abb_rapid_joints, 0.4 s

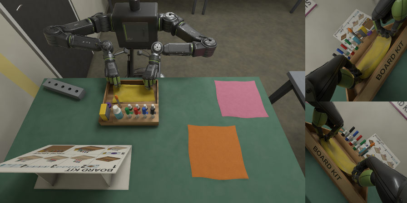R joints 107 45 -105 135 36 -71 82, 464 -93 45, 39 0 -92, 87 33 36, 0, tips 17 44 124, 23 57 124, 6 53 124, -10 43 56, -22 42 51. L joints 88 45 -85 132 -145 77 -112, 478 92 43, 39 1 -92, -87 35 -36, 0, tips 15 -32 125, 24 -45 124, 7 -48 125, -10 -43 56, -22 -42 51. Torso joints 216. Base. Camera 1001 149 760, -51 -3 -86, -3 100 -2
T_ROB_R: MoveAbsJ [106.9,45.1,-104.8,134.6,36.2,-70.9,82.1], vmax, fine, tool0;
T_ROB_R: g_MoveTo 0.0;
T_ROB_R: Set_thumb [16.8,44.5,123.6];
T_ROB_R: Set_index [23.5,56.8,124.5];
T_ROB_R: Set_middle [5.6,52.8,123.9];
T_ROB_R: Set_ring [-10.4,43.0,55.9];
T_ROB_R: Set_little [-22.2,41.8,50.9];
T_ROB_L: MoveAbsJ [88.3,45.4,-85.0,131.7,-145.1,77.1,-112.0], vmax, fine, tool0;
T_ROB_L: g_MoveTo 0.0;
T_ROB_L: Set_thumb [15.2,-32.2,125.2];
T_ROB_L: Set_index [24.4,-44.9,123.9];
T_ROB_L: Set_middle [6.6,-47.7,125.1];
T_ROB_L: Set_ring [-9.9,-43.2,55.8];
T_ROB_L: Set_little [-21.8,-41.6,50.8];
Set_torso [216.3];
Set_base [0.0,0.0,0.0];

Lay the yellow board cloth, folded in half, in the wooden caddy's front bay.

T_ROB_R: MoveAbsJ [107.2,44.8,-104.4,133.7,37.1,-70.5,81.4], vmax, fine, tool0;
T_ROB_R: g_MoveTo 43.0;
T_ROB_R: Set_thumb [14.7,16.7,124.6];
T_ROB_R: Set_index [24.0,76.0,125.3];
T_ROB_R: Set_middle [6.8,77.0,125.4];
T_ROB_R: Set_ring [-10.4,40.7,64.8];
T_ROB_R: Set_little [-21.2,39.8,56.9];
T_ROB_L: MoveAbsJ [88.7,44.8,-84.8,130.8,-144.5,77.0,-112.3], vmax, fine, tool0;
T_ROB_L: g_MoveTo 42.9;
T_ROB_L: Set_thumb [15.4,-16.6,124.5];
T_ROB_L: Set_index [23.2,-76.5,125.1];
T_ROB_L: Set_middle [6.1,-76.8,125.3];
T_ROB_L: Set_ring [-9.9,-40.3,62.9];
T_ROB_L: Set_little [-20.7,-39.0,58.5];
Set_base [0.0,0.1,0.0];
